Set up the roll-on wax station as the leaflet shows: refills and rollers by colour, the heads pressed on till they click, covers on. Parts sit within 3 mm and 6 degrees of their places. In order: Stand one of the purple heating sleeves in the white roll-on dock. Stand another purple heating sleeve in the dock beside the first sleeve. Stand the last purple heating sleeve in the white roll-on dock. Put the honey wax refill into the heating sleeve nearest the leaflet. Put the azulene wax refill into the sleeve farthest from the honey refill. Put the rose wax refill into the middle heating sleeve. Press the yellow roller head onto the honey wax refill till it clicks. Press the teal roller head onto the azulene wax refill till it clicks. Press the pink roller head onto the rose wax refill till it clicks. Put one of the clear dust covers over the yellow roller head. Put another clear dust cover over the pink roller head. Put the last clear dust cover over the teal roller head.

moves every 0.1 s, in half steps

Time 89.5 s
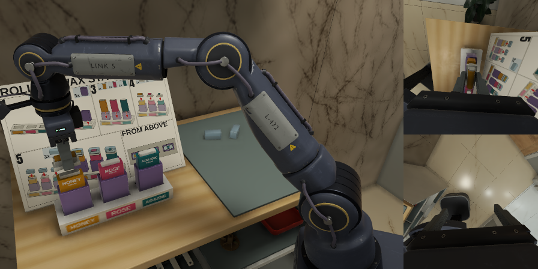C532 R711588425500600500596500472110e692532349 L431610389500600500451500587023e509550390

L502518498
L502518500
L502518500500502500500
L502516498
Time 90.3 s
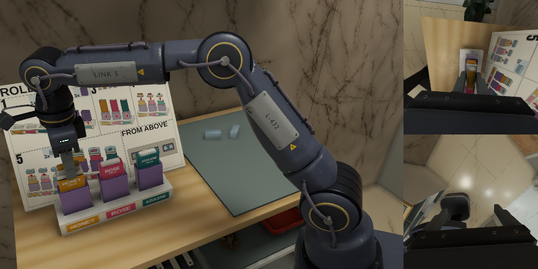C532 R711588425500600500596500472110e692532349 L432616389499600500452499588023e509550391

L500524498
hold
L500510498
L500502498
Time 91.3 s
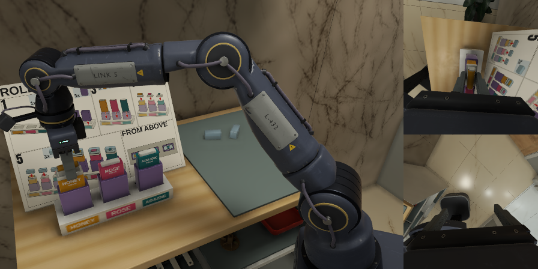C532 R711588425500600500596500472110e692532349 L432616389500600500452500588023e509551391

hold
hold
hold
hold
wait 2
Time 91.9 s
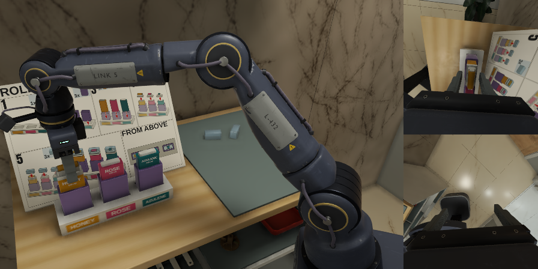C532 R711588425500600500596500472110e692532349 L432616389500600500452500588044e509551391

hold
hold
L504486500
L508466502
L527450511
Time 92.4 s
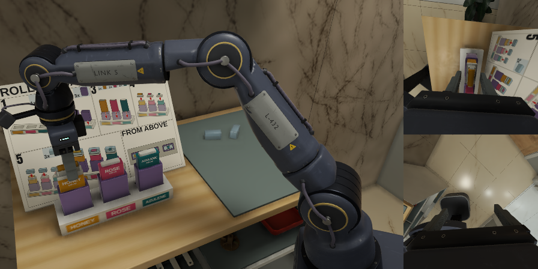C532 R711588425500600500596500472110e692532349 L432615389500600500452500588044e510550391

L557446523500502500500
L584458536500506500500
L600482543500510500500
L604504545500512500500
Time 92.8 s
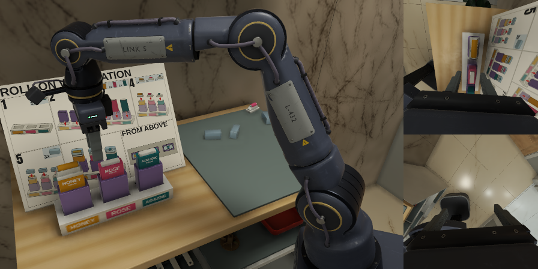C532 R711588425500600500596500472110e692532349 L448606396500600500456500590044e525538388

L604512545500516500500
L604514547500518498500
L604516547500518498500
L606518547500518498500
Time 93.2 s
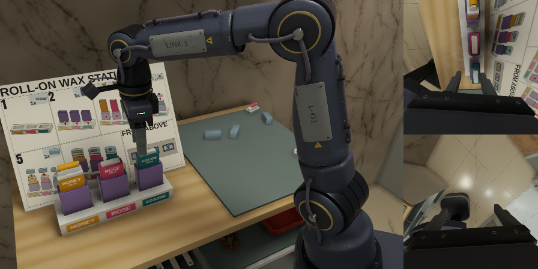C532 R711588425500600500596500472110e692532349 L469609406500600500467500594044e539530377

L604516545500518500500
L604516547502518500500
L604516547502518498500
L604518547500518498500
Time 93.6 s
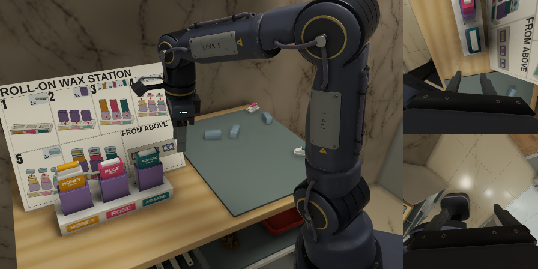C532 R711588425500600500596500472110e692532349 L489612414499600500478500597044e547528366

L604518547500518498500
L604518547500518498500
L604516547500518500500
L604518547500518500500
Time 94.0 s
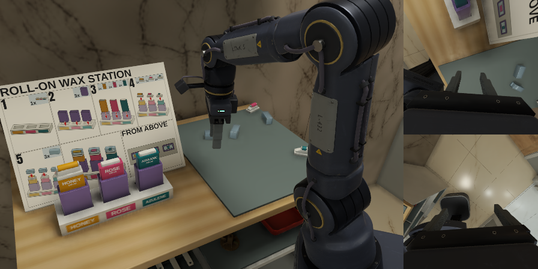C532 R711588425500600500596500472110e692532349 L513617426499600500492500600044e548528362

L604518545502518498500
L602518545502518498500
L602516547500518498500
L602516547500518498500
